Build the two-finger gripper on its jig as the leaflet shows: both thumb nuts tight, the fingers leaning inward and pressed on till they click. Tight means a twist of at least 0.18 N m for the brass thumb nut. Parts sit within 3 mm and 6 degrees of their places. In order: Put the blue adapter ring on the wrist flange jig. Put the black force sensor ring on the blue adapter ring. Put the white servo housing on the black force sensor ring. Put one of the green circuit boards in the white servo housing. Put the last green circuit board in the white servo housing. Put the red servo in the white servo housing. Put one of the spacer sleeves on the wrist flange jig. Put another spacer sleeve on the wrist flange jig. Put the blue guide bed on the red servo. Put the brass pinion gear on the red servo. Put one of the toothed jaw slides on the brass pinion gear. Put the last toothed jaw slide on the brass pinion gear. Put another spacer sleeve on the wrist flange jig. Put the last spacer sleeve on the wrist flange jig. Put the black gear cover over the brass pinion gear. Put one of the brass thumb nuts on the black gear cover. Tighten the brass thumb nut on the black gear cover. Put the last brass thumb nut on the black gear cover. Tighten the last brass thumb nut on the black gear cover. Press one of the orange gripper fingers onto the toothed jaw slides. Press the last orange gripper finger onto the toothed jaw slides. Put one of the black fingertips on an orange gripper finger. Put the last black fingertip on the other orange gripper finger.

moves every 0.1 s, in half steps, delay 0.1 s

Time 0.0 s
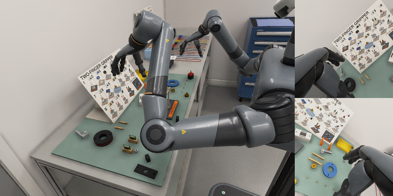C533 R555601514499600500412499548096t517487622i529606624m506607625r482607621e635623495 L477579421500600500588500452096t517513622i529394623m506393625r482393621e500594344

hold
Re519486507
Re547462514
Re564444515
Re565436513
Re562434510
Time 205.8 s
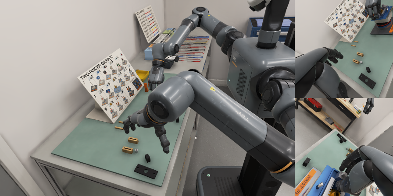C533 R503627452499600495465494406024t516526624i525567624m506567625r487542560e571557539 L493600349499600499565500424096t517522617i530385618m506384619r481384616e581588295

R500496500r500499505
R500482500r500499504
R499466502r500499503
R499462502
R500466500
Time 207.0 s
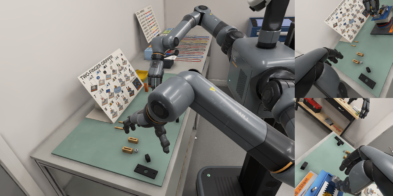C533 R503618452498600494465494407026t516525624i525569625m506566624r487540566e573555539 L493600349499600499565500424096t517522617i530385618m506384619r481384616e581588295

Rt500471500i502526501m500478469
Rt501469497i503529497m500483459
Rt501476496i502520496
Rm500500484
Rm500500493
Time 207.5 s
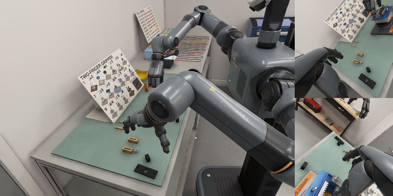C533 R503618452498600494465494406069t517488622i529604624m506544578r487540566e573555539 L493600349499600499565500424096t517522617i530385618m506384619r481384616e581588295

Ri500501500
R501498503t500503501i499492502
R501490521500502500500t500508502i499486502
R501484543500508500500t500511502i499486499
R502490570500516500500t499510501i499490495
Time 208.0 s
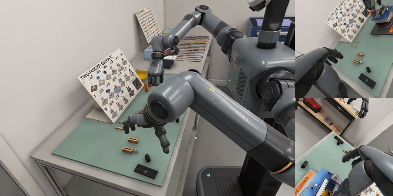C533 R503617455498600494464494407060t517492623i528594626m506543575r487540566e574555540 L493600349499600500565500424096t517522617i530385618m506384619r481384616e581588295

R504500593500524500500t499510497i499490488
R503508604500530500500t500510493i499488486
R502512606500530500500t500511487i499489490
R504516606501530498500t500511486i499490495
R504518606503530499500t500510491i499491499
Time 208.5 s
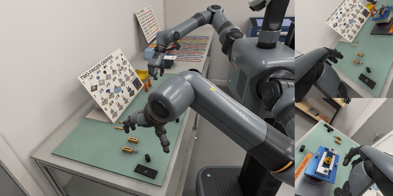C533 R503618482497600494442493419031t517511614i526575610m506543575r487540566e593557545 L493600350499600500565500424096t517522617i530385618m506384619r481384616e581588295

R502520606502530501500t500510496i499495500
R502520606500532500500t501508499i500496500
R501522607500532500500t501503500
R500524606502530501500t500501500
R498524606502530501500t500502500e525508499
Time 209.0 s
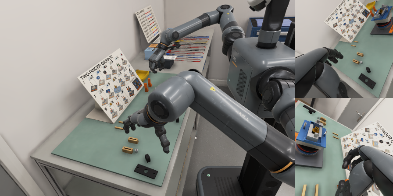C533 R504624511495600495421493439016t518523608i526566609m506543575r487540566e608558545 L493600349499600500565500424096t517522617i530385618m506384619r481384616e581588295

R496524605501530498500t500504500e515510501
R494524604500530500500t500502499i500497499
R492528603502532501500t500501500i500501500
R490528604502532501500t500501500i500501500
R486528602502530501500
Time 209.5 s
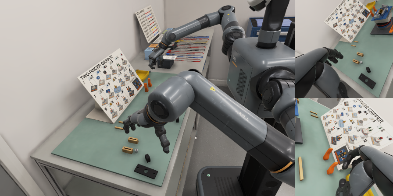C533 R502631540494600497407493465012t518526608i526566609m506543575r487540566e611559545 L493600349499600499565500424096t517522617i530385618m506384619r481384616e581588295

R482532602500530500500
R479534599500532500500
R474534599502532501500
R471536597502530501500
R470534590502530501500
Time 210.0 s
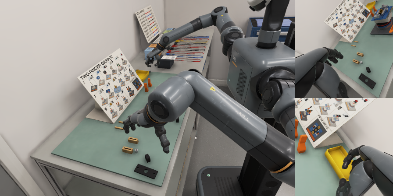C533 R495641571493600498400493496012t518527608i526566609m506543575r487540566e599561547 L493600349499600499565500424096t517522617i530385618m506384619r481384616e581588295

R473532583502528501500
R480526564502518501500
R485518544
R491508522502502501500
hold
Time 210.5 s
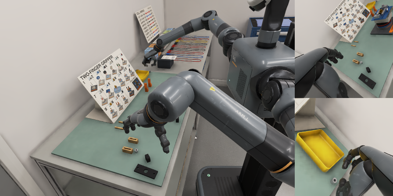C533 R490647586493600500401493511012t518527608i526566609m506543575r487540566e589565547 L493600349499600499565500424096t517522617i530385618m506384619r481384616e581588295

hold
hold
R500516500
R500534500
R500542500e479508498
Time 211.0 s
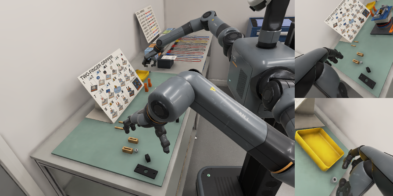C533 R490649586493600500401493511012t518527608i526566609m506543575r487540566e588565547 L493600349499600499565500424096t517522617i530385618m506384619r481384616e581588295

R498542499
R498534499
R503532499
R502516501
R500504500
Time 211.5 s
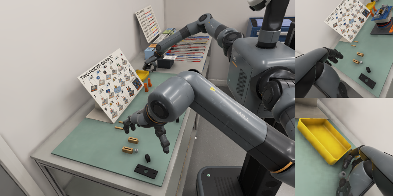C533 R490659586493600500401493511012t518527608i526566609m506543575r487540566e583569546 L493600349499600499565500424096t517522617i530385618m506384619r481384616e581588295

hold
Rt500502500i500498500
Rt500505500i500495500
hold
Ri500495500
Ri500495500
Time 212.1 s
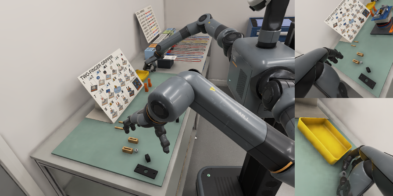C533 R490659586493600500401493511005t518531608i525562609m506543575r487540566e583569546 L493600349499600499565500424096t517522617i530385618m506384619r481384616e581588295

Rt500501500i500495500
Rt500502500i500495500
Rt500500499i500499499
Rt500502498i500498498m500500498r500500499
Rt501505497i500496497m500500497r500500497
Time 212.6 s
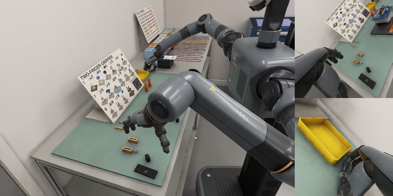C533 R490659586493600500401493511003t518531608i525557609m506543575r487540566e583569546 L493600349499600499565500424096t517522617i530385618m506384619r481384616e581588295

Rm500500497
Rt501506498i500495498m500500497r500500497
Rm500500497r500500497
Ri500494498m500500497r500500497
R500498500m500500497r500500497
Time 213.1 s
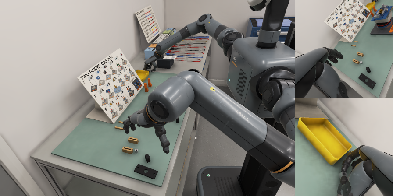C533 R490659586493600500401493511001t517532607i525557608m506544570r487540562e583569546 L493600349499600499565500424096t517522617i530385618m506384619r481384616e581588295

R500496500m500500497r500500497
R500494500
R500492500m500500497r500501498
R500490500
R500488500
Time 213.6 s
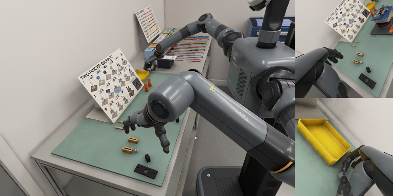C533 R490658586493600500401493511001t517532607i525556609m506544565r487541558e584568546 L493600349499600499565500424096t517522617i530385618m506384619r481384616e581588295

R500482500m500501499r500501499
R500476500
R500472500
R500472500
R499474497
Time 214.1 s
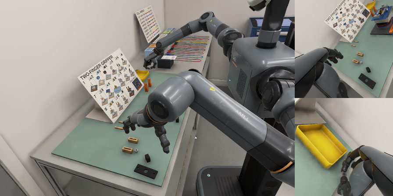C533 R490652586493600500401493511002t517532607i525556609m506545564r487542557e586566547 L493600349499600499565500424096t517522617i530385618m506384619r481384616e581588295

R500478500
R500486500
R500494500
R500498500
hold
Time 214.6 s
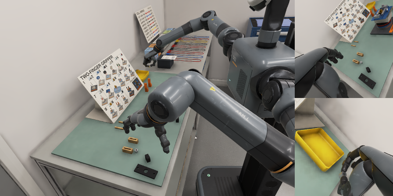C533 R490648586493600500401493511002t517532607i525556609m506545564r487542557e588565547 L493600349499600499565500424096t517522617i530385618m506384619r481384616e581588295

hold
R501494476500496500500
R502486450500492500500
R504480427500486500500
R507476408500478500500
R506474401499474502500
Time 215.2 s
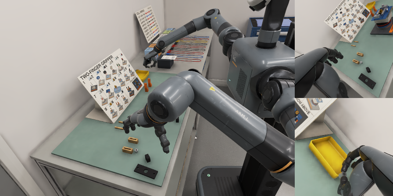C533 R491644571493600500400493500002t517532607i525556609m506545564r487542557e595562547 L493600349499600499565500424096t517522617i530385618m506384619r481384616e581588295

R506474396499472502500
R507474394500470500500
R504474395498470499500
R504474395498472499500
R505472393498472499500
